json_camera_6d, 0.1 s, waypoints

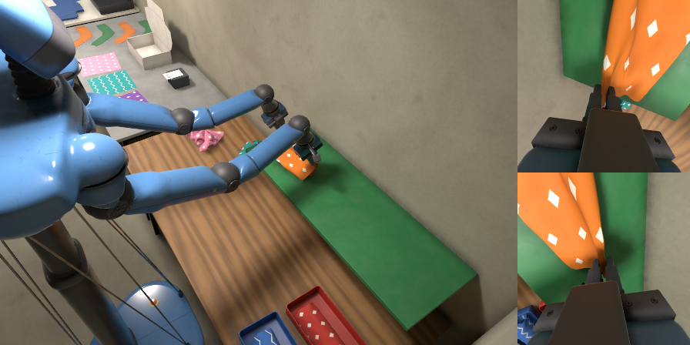R 212 -49 1406, 34 48 81, 78 -62 4, 12. L 96 -184 1535, 34 48 81, -78 62 -4, 13. Base. Camera 1348, 2 -70 -72
{"right": {"position": [0.212, -0.049, 1.406], "rotation": [-0.523, -0.618, 0.588, 0.782, -0.622, 0.042], "gripper": 0.012}, "left": {"position": [0.096, -0.184, 1.535], "rotation": [0.525, 0.619, -0.585, -0.780, 0.624, -0.040], "gripper": 0.013}, "base": [0.000, 0.000, 0.000]}

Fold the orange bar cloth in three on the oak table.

{"right": {"position": [0.212, -0.048, 1.406], "rotation": [-0.523, -0.618, 0.588, 0.779, -0.627, 0.034], "gripper": 0.010}, "left": {"position": [0.096, -0.184, 1.535], "rotation": [0.525, 0.619, -0.585, -0.778, 0.628, -0.033], "gripper": 0.010}, "base": [0.000, 0.000, 0.000]}
